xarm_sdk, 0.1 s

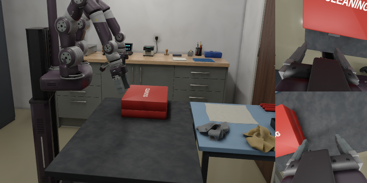R 335 -291 219, 31 -11 -94, -35 -94 0, 93. L 344 122 229, 6 -2 -100, -23 -97 1, 94. Base. Camera 265 -1611 586, 10 96 -28, 99 -10 1
right.set_servo_cartesian([335.3, -291.1, 219.3, -180.0, -19.2, -20.4])
right.set_gripper_position(838)
left.set_servo_cartesian([344.0, 122.0, 228.6, 179.5, -3.4, -13.1])
left.set_gripper_position(849)
base.move(0.0, 0.0, 0.0)

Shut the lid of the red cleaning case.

right.set_servo_cartesian([335.4, -291.7, 219.0, -180.0, -19.2, -20.4])
left.set_servo_cartesian([345.9, 130.1, 233.0, 180.0, -3.2, -13.1])
